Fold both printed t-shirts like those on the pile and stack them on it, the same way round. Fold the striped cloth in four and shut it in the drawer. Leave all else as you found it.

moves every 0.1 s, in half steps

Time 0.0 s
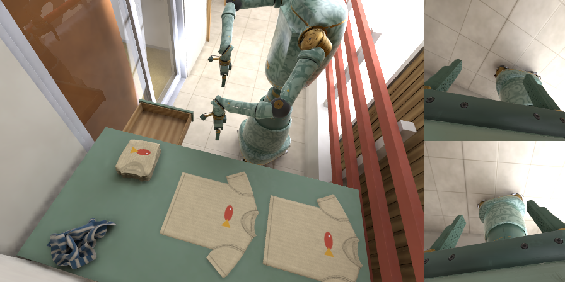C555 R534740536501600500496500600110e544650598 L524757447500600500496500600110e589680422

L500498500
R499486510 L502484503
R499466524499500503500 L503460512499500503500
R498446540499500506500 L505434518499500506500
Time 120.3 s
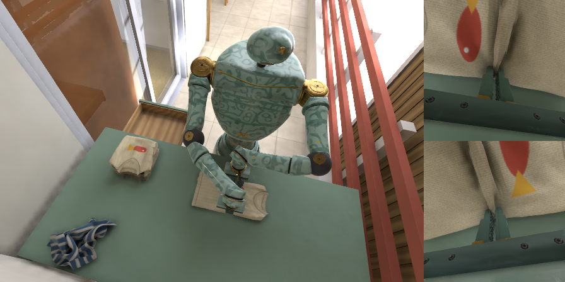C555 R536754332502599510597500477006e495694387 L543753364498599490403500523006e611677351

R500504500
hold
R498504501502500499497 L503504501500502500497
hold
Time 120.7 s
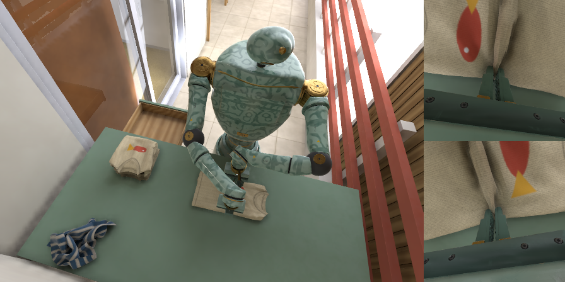C555 R536754332503599510597500477005e495694387 L543753364498599490403500523006e611677351

hold
hold
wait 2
R500484500 L501486502
R500464500 L500466500
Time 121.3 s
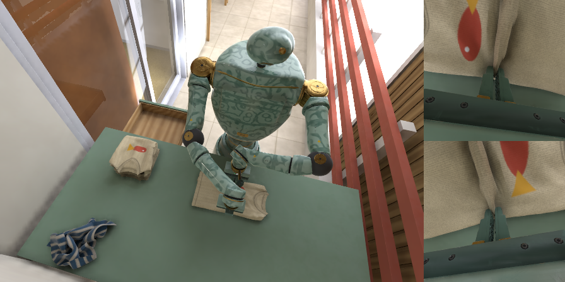C555 R536752332503599510597500477005e495693386 L544751364498599490403500523006e611676351

R500444500 L500444500
R501432504 L499432503
R499424503 L501426502
R498426501 L500426500e503452498
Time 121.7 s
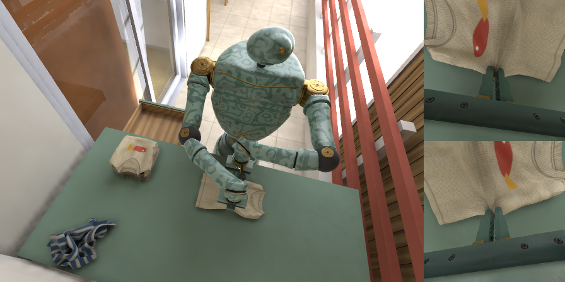C555 R536737332503599510597500477005e491687385 L544737364498599490403500523006e612666349

R501428502 L500428500e503454501
R501426502 L498428501e499450503
R501426502 L499428503e502448503
R501428502 L499428503e503450505
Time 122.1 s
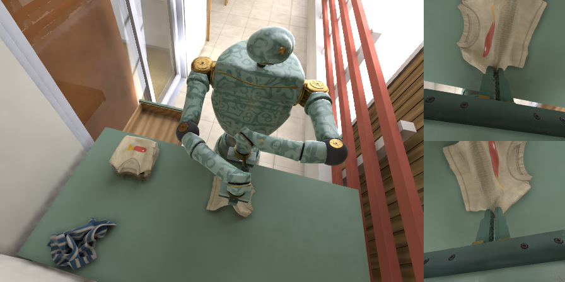C555 R536721332503599510597500477005e490678382 L543721364498599490403500523006e613655350

R498428501 L500428500
R495428503500502500500 L501430497
R489432505500506500500 L499436496502504499500
R483440504500510500500 L499442496500510500500
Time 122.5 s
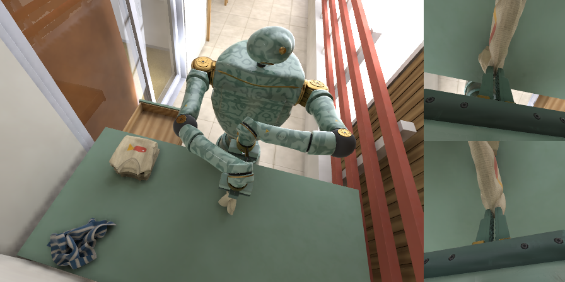C555 R534706332503599510597500474005e488667382 L543707363498599490403500525006e614645351

R483452504500518500500 L501452494500518500500
R483460504500524500500 L503458493500526500500
R480466506500528500500 L502464492500528500500
R477466505500530500500 L499466491500528500500
